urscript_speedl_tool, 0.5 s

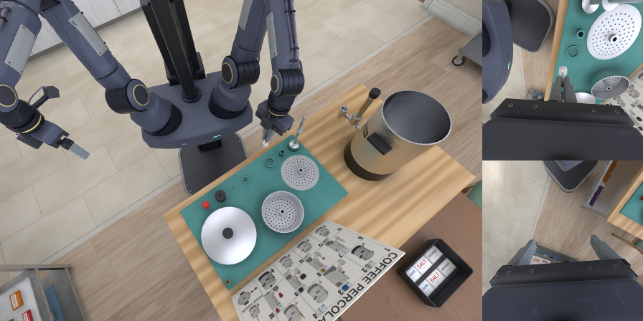R -514 579 304, 0 100 0, 91 0 -41, 110. L 64 699 393, -18 97 -18, 70 0 -72, 5. Base. Camera 872, -3 91 40, 100 3 0

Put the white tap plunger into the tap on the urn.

speedl(in_tool([0.001, -0.001, 0.000, 0.00, 0.00, 0.00]), a=5) # right
rq_move(0) # right
speedl(in_tool([0.260, 0.028, -0.109, -0.28, -0.01, -1.07]), a=5) # left
rq_move(255) # left
set_base([0.000, 0.000, 0.000])
